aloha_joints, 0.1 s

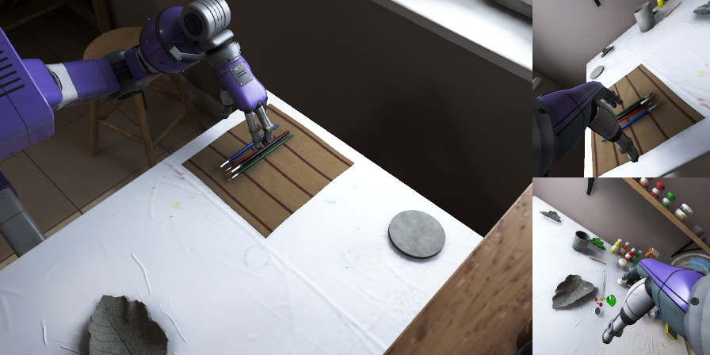R joints 162 16 -70 111 92 -109 94, 419 34 1026, 0 0 -100, 100 0 0, 96, tips 15 -12 123, 21 106 124, 4 106 125, -13 107 122. L joints 5 46 82 116 78 -99 -14, 287 545 801, 0 1 -100, -100 -9 0, 92, tips 15 7 124, 24 -100 126, 6 -101 125, -10 -40 66. Torso joints 200. Base. Camera 874 123 1552, -48 39 -78, 63 77 0
[0.080, 0.798, 1.431, 2.033, 1.359, -1.728, -0.252, 0.96, 0.015, 0.007, 0.124, 0.024, -0.100, 0.126, 0.006, -0.101, 0.125, -0.010, -0.040, 0.066, 2.825, 0.284, -1.216, 1.933, 1.612, -1.909, 1.642, 1.00, 0.015, -0.012, 0.123, 0.021, 0.106, 0.124, 0.004, 0.106, 0.125, -0.013, 0.107, 0.122, 0.200, 0.000, 0.000, 0.000]

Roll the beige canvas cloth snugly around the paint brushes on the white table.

[0.078, 0.788, 1.436, 2.037, 1.359, -1.730, -0.259, 0.77, 0.015, -0.002, 0.124, 0.024, -0.089, 0.125, 0.006, -0.089, 0.125, -0.010, -0.040, 0.066, 2.825, 0.284, -1.216, 1.933, 1.612, -1.909, 1.642, 1.00, 0.015, -0.012, 0.123, 0.021, 0.106, 0.124, 0.004, 0.106, 0.125, -0.013, 0.107, 0.122, 0.200, 0.000, 0.000, 0.000]
